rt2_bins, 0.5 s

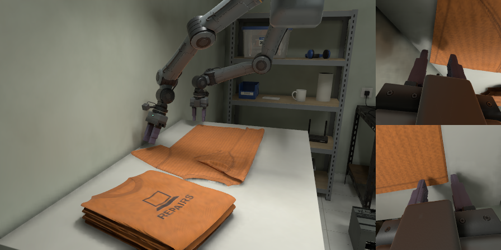R 469 -270 47, 0 0 -100, 100 0 0, 44. L 561 177 48, 23 35 -91, -84 54 -1, 38. Base. Camera -10 1310 459, 31 -91 -26, -94 -33 1

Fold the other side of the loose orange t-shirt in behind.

0 126 128 108 130 128 128 135 130 129 112 128 128 126 152 128 128 128
